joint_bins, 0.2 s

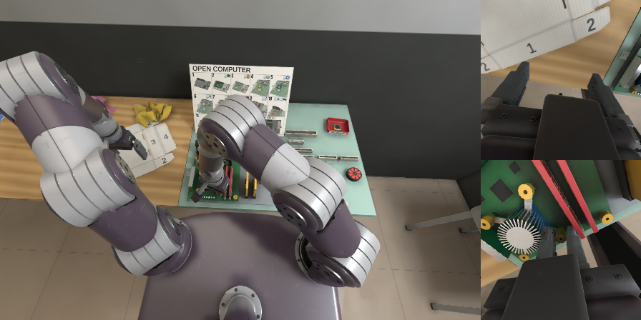R joints -53 45 19 102 0 14 74, 286 108 45, 0 0 -100, -36 -93 0, 21. L joints 37 24 29 95 0 32 -38, 369 426 152, 1 0 -100, 0 -100 0, 94. Torso joints 805. Base. Camera 7 6 807, 48 2 -88, 5 -100 0

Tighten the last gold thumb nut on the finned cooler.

128 127 129 128 127 128 45 56 128 128 128 128 128 128 128 255 128 128 128 128
